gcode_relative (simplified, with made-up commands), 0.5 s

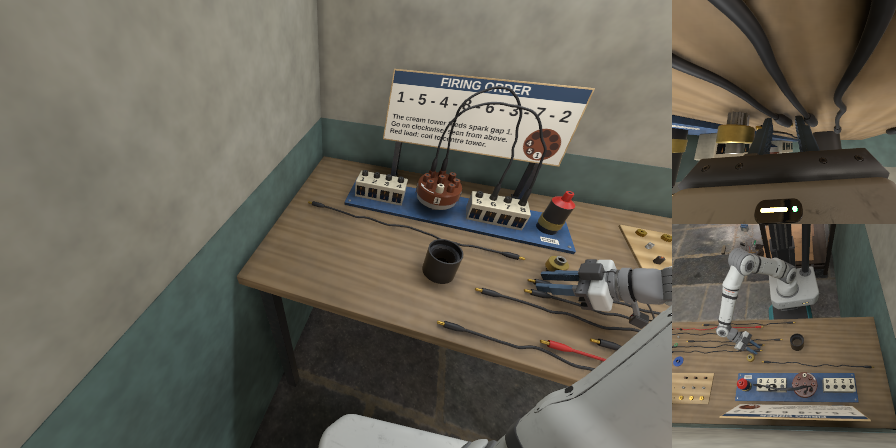R 520 -235 17, 40 66 -64, -88 47 -7, 32. Base. Camera 4 167 599, 72 15 -68, 21 -98 0

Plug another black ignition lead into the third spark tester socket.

G91 G1 X0.0 Y0.0 Z0.0 A0.2 B-0.1 C0.0 S0.0
